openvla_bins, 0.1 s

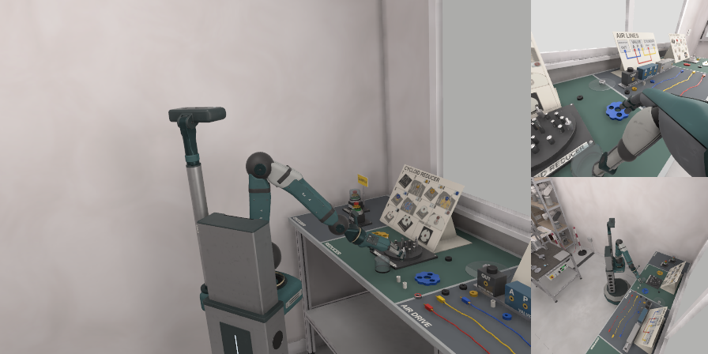R 456 284 1760, 48 55 68, 77 10 -63, 96, tips 15 -12 123, 21 105 124, 4 106 125. Base. Camera 906, -11 -96 -28

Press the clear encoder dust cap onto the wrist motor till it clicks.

128 130 136 128 124 127 227 128 132 129 128 124 128 128 123 128 128 128 128
